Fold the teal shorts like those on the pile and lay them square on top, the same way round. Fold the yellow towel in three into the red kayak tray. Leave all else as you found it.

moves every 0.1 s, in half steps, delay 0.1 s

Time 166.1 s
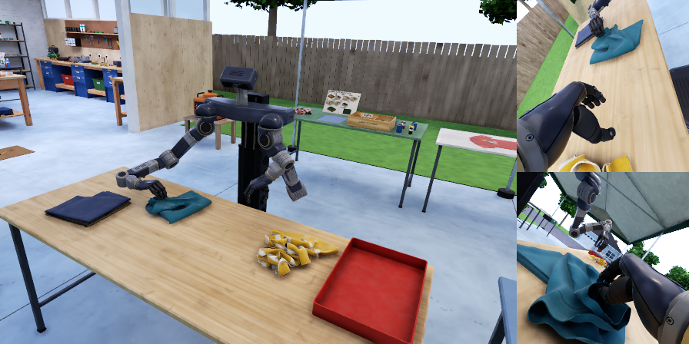C521 R391691635567571477567429477000t516544622i521557624m504556624r488554622l473556609e383666708 L511671594500600500600500493057t515489624i521417626m504417625r488416622l472415609e563675633

Rt504527485i499483493
hold
Ri499482493r500499500l500499500
Rm501493497
hold
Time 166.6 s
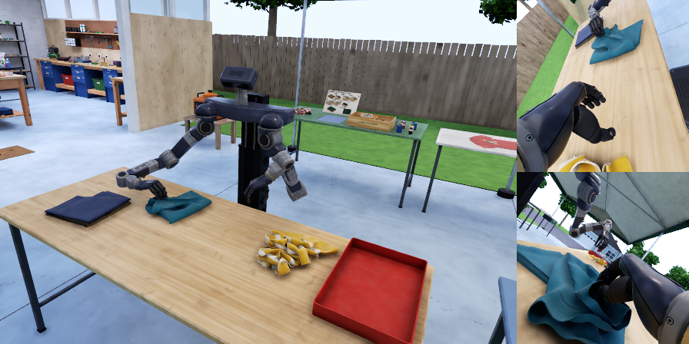C521 R391691635567571477567429477000t516547621i522557625m503555624r488552622l473554609e383666708 L511671594500600500600500493057t515489624i521417626m504417625r488416622l472415609e563675633

Rt504525486i497482492r500499500l500499500
hold
hold
hold
hold
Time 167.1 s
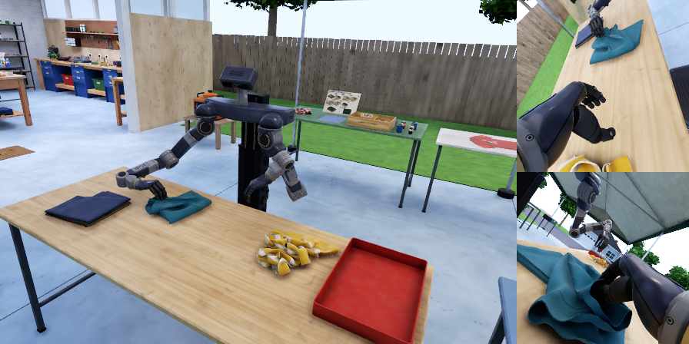C521 R391691635567570478567429477000t514548621i518558625m503555624r488551622l473553609e383666708 L511671594500600500600500493057t515489624i521417626m504417625r488416622l472415609e563675633

hold
R493492508500504500500
R488486516500506500500
R486486519498506501500
